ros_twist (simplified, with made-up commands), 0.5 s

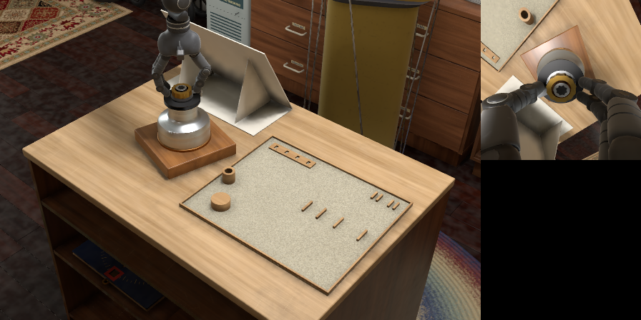R 631 -487 211, -1 -1 -100, 27 -96 1, 61, tips 0 -43 177, 15 41 178, -15 41 178. Base. Camera 2101 -9 1175, -77 -16 -62, -21 98 0

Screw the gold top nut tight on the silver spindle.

twist: {linear: {x: -0.001, y: 0.001, z: 0.000}, angular: {x: 0.00, y: 0.00, z: 0.00}}
gripper: {position: 0.032}
thumb: {thumb_x: 0.000, thumb_y: 0.032, thumb_z: -0.005}
index: {index_x: 0.000, index_y: -0.025, index_z: -0.002}
middle: {middle_x: 0.000, middle_y: -0.026, middle_z: -0.004}
cmd_vel: {linear: {x: 0.000, y: 0.000}, angular: {z: 0.000}}
